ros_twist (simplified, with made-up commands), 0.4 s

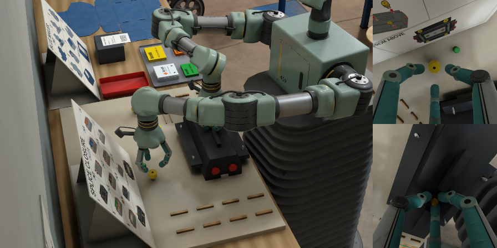R 361 -58 121, 1 1 -100, -98 19 -1, 14, tips 0 -16 146, 13 8 146, -12 8 146. L 590 -10 92, 0 0 -100, 0 -100 0, 44, tips 0 30 147, 26 -15 147, -26 -15 147. Base. Camera 1017 1238 1291, -31 -71 -62, -91 42 -2

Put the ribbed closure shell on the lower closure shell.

right_twist: {linear: {x: -0.001, y: -0.002, z: 0.019}, angular: {x: 0.00, y: 0.00, z: 0.00}}
right_gripper: {position: 0.019}
right_thumb: {thumb_x: 0.000, thumb_y: -0.004, thumb_z: 0.000}
right_index: {index_x: 0.000, index_y: 0.000, index_z: 0.000}
right_middle: {middle_x: -0.003, middle_y: 0.001, middle_z: 0.000}
left_twist: {linear: {x: 0.000, y: 0.000, z: 0.000}, angular: {x: 0.00, y: 0.00, z: 0.00}}
left_gripper: {position: 0.044}
left_thumb: {thumb_x: 0.000, thumb_y: 0.000, thumb_z: 0.000}
left_index: {index_x: 0.000, index_y: 0.000, index_z: 0.000}
left_middle: {middle_x: 0.000, middle_y: 0.000, middle_z: 0.000}
cmd_vel: {linear: {x: 0.000, y: 0.000}, angular: {z: 0.000}}
